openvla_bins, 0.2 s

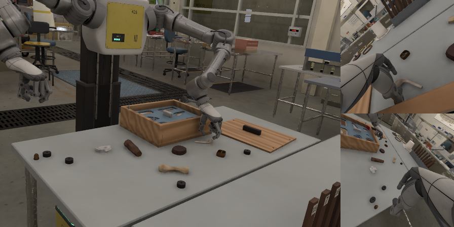R -452 -41 1039, -10 95 30, 99 13 -11, 16, tips 16 28 122, 18 74 123, 7 47 80, -11 43 71. L 173 105 1401, -8 96 28, -75 -25 61, 24, tips 15 -22 122, 17 -79 124, 7 -47 80, -11 -43 71. Base. Camera 529, 10 -95 -30

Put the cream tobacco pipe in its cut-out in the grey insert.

128 128 128 128 128 128 42 128 128 128 128 128 128 128 128 128 128 128 128 129 128 128 128 130 129 61 128 128 128 128 128 128 128 128 128 128 128 128 128 128 128
